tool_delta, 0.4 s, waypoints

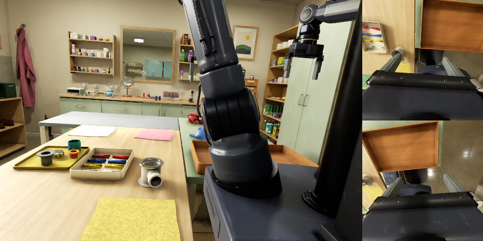R 484 -48 792, 0 100 0, 100 0 3, 110. L 101 -4 766, 0 100 0, 100 0 3, 110. Base. Camera 1184, 1 21 98, 100 -7 0

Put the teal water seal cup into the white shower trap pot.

R500500500 L500500501500500500500 B507508500
